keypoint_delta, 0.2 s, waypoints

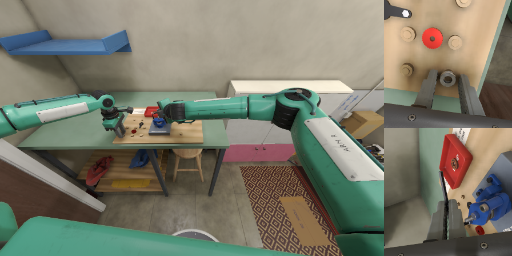R -170 410 551, -58 48 66, 33 87 -36, 4. L -380 505 478, 1 100 0, 0 0 -100, 31. Camera 537, 0 70 72, 100 0 0

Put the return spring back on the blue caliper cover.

R500500498504504501500496504 L501500500499500500499500500
